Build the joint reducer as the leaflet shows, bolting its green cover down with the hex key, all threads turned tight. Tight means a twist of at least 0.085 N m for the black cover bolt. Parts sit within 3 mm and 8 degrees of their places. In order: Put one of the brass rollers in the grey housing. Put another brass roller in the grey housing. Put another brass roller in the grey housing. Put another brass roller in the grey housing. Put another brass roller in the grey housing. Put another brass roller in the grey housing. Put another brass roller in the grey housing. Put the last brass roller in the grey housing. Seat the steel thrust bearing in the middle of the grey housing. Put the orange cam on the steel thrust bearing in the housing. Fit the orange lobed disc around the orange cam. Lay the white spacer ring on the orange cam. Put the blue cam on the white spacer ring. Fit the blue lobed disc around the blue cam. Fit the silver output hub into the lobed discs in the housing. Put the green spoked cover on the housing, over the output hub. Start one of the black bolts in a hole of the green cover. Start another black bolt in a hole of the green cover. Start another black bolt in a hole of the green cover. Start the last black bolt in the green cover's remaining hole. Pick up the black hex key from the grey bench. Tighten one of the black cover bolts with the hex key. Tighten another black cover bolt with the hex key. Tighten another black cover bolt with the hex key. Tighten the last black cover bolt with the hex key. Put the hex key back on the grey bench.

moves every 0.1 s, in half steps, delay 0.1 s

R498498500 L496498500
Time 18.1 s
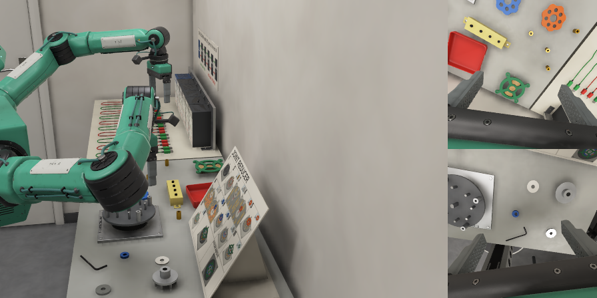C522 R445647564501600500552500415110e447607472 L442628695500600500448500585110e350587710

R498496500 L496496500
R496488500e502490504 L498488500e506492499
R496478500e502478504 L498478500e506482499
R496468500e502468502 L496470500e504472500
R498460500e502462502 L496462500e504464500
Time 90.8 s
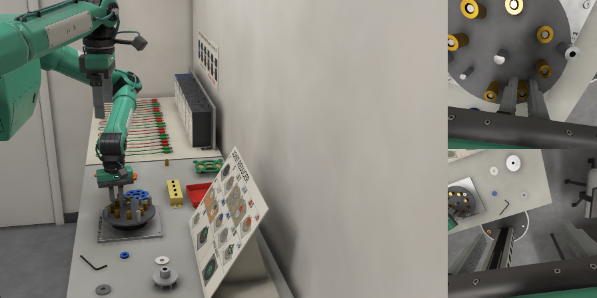C522 R432587525500600500507500400110e390547443 L415699618501600500405501467024e407621708

hold
hold
L498498502
L498478502
L498456502
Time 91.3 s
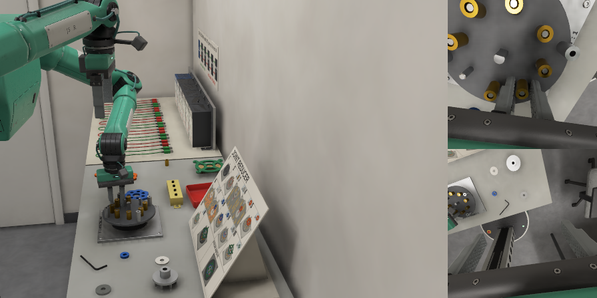C522 R432587525500600500507500400110e390547443 L414699618500600500405501467023e407621708

L498442500
L498442504
L505458526
L512480553500498500500
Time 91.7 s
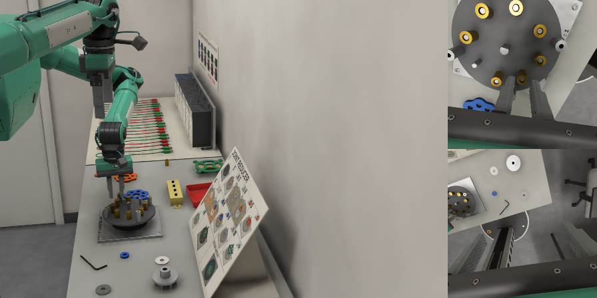C522 R432587525500600500507500400110e390547443 L414688619501600500405501468023e409617710

L517492585500496500500e462460571
L524498610500492500500e445452585
L528502624500490500500e431450588
L528504626500490500507e424454581
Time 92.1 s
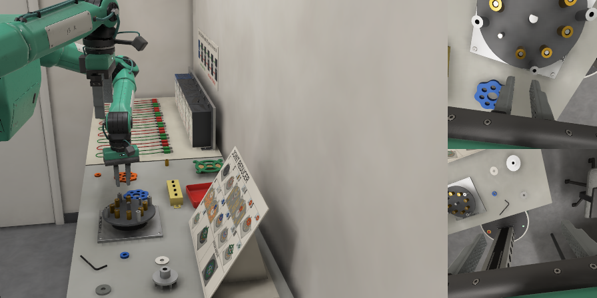C522 R432587525500600500507500400110e390547443 L418686635501600500406501465023e401609723

L530504625500488500500e423456571
L530506625500486500500e428454560
L530508625500486500500
L528508626500486500500
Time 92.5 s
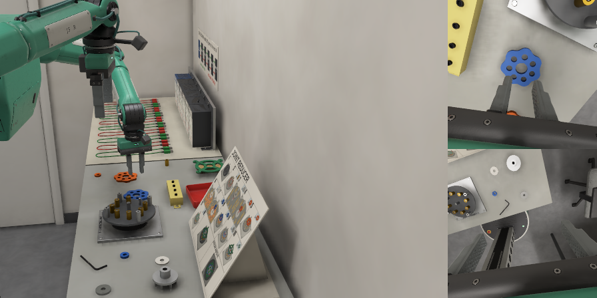C522 R432587525500600500507500400110e390547443 L425687661500600500410500456030e385599739

L528508624500486500500
L530510625500486500500
L530514623502486500500
L528516624502488500500
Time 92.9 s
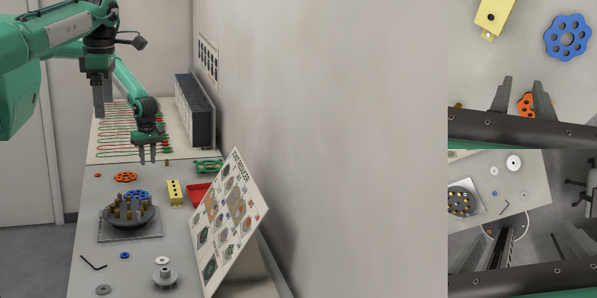C522 R432587525500600500507500400110e390547443 L431689688500600499415500447030e371592746

L528518624500488500500
L528520622500488500500e489490505
L527524614502490500500e502498500
L526528604502494498500e506504497
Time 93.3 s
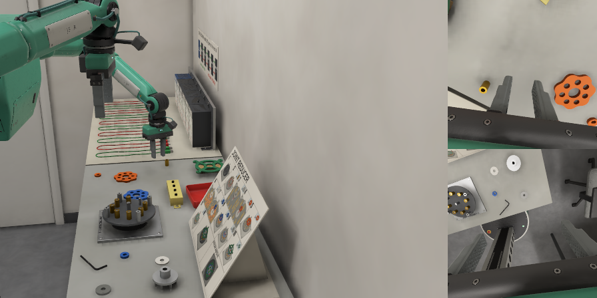C522 R432587525500600500507500400110e391547443 L437693715499600499420499440030e366590749

L517528577502496498500
L510524549
L504512522
L500502504500500500500
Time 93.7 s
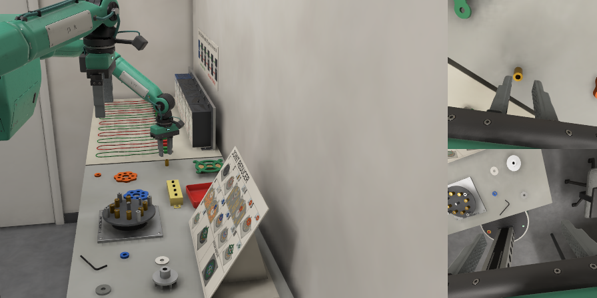C522 R432587526500600500507500400110e391547443 L442700733500600500422500437030e367591748

hold
hold
hold
hold
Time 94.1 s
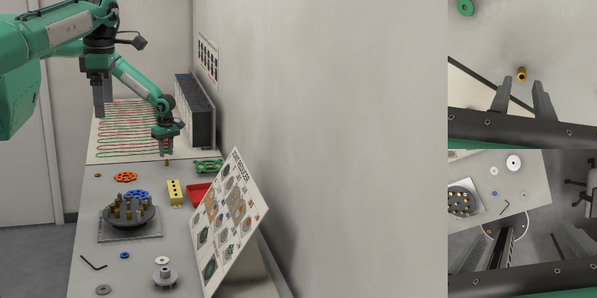C522 R432587525500600500507500400110e390547443 L442700733500600500422500437030e367591748

L498498498
L498498496
hold
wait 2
L500520500
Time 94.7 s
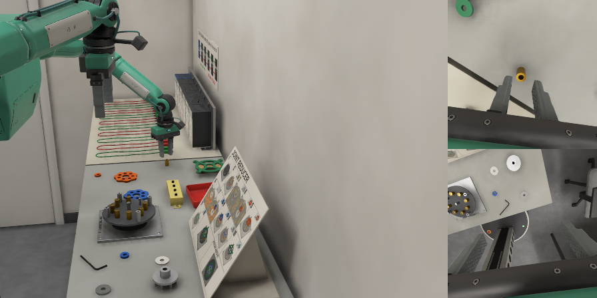C522 R432587525500600500507500400110e390547443 L442700733500600500422500437030e367591748

L502544500
L500552500
L500544500
L498526498
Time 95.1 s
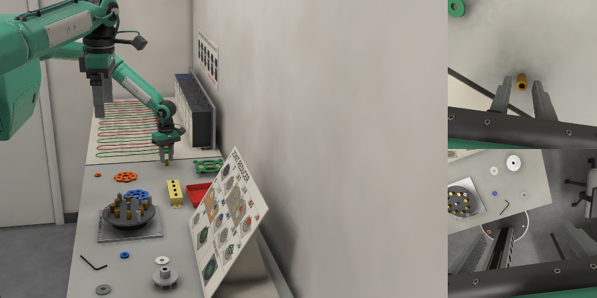C522 R432587525500600500507500400110e390547443 L442707733500600500422500437030e370595746

L498508498
hold
hold
L498500500500500500470
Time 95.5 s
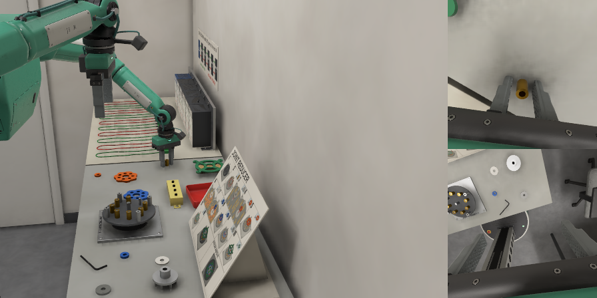C522 R431587525500600500507500400110e390547443 L442711733500600500422500437030e371597745

hold
hold
hold
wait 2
R496520498 L495478492
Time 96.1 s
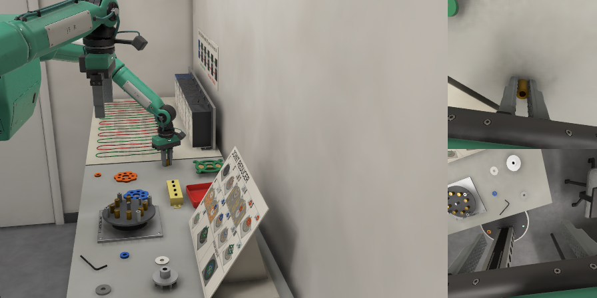C522 R432587525500600500507500400110e391547443 L443711733500600500422500437015e371597745

R494546499 L496454482
R492576497 L494438450500496500500
R491600495 L492436414500494500500
R491616495 L488446391500492500500
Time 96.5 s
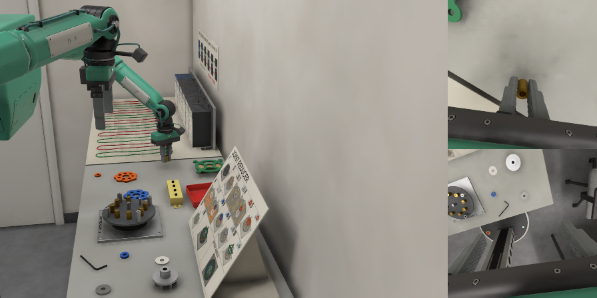C522 R431596526500600499507499400110e390551442 L442703728500600500423500436015e369594747

R489624495500500500460e503538494 L488456379500490500500e523496493
R487624495500500500460e504534498 L486468373500490502500e533500488
R488624497500500500460e510538499 L488472373500488500500
R486622498502500500472e512538503 L486478373500486500500
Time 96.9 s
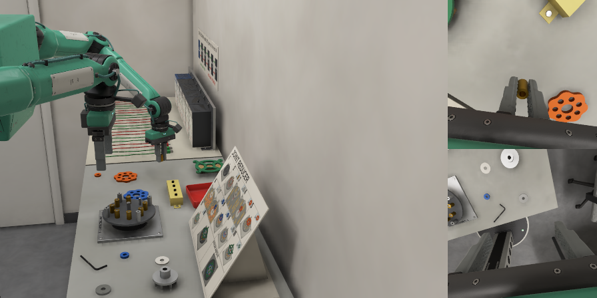C522 R429625525500600499507499400070e392561441 L439693700500600500428500430015e374593745

R486622498 L486480373498486500500
R488624497 L486482371498488500500
R490624497 L486486373500488500500
R490622497e530542519 L486488373500486500500
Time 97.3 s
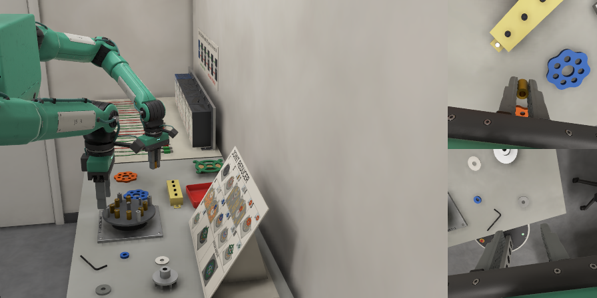C522 R428649524499600500507500400052e394568442 L437690676500600500434500424015e382597741

R488622499500500498500e534542520 L486490371500486500500e574536441
R488622499e535550524 L486490371500488500500e577536431
R486620498e533554525 L486492373500490500500e572538424
R486616498e521564522 L486496377498492500500e566540420
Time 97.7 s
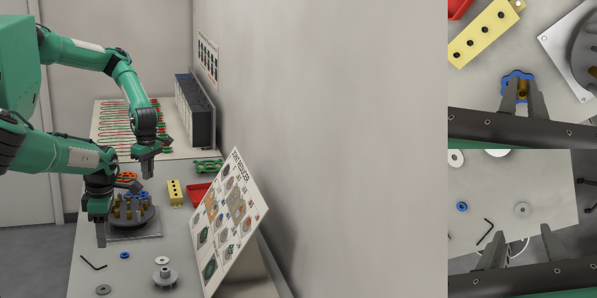C522 R426676524500600500506500400052e401578446 L435688649501600501442501419015e397605729

R486604498e510568517 L487498387498494500500
R490578499 L488500415
R494552501 L492502443500498500500
R496526500 L495502472
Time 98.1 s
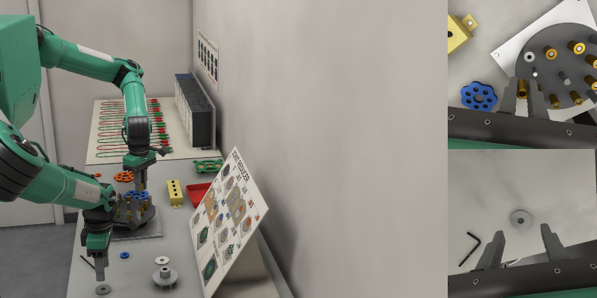C522 R424698524500600500506500400052e404590450 L433688625500600500446500416015e409612713

hold
hold
hold
hold
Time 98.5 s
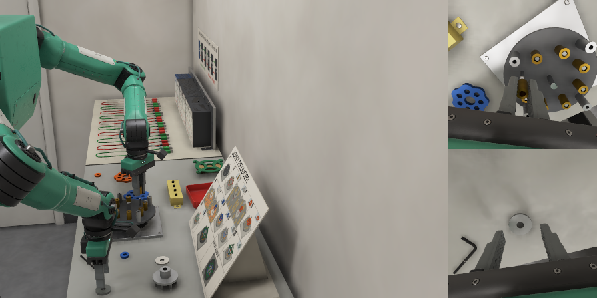C522 R423701524500600500506500400052e405592450 L432688622500600500446500416015e411614710

R498498502 L498498500
L498498502
hold
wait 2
R496518504 L498504500
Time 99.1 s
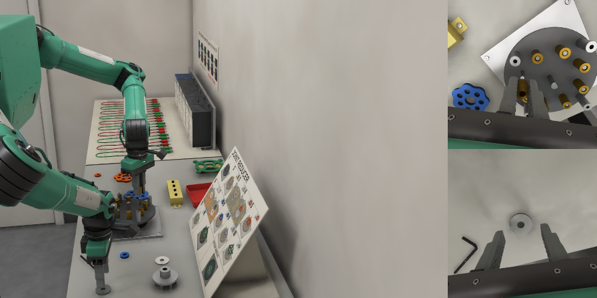C522 R423701524500600500506500400052e405592450 L432688622500600500446500416015e411614710

R495538507 L498510500502500498500
R496546504 L496514502
R498538500 L498512502
R498522500 L498510500
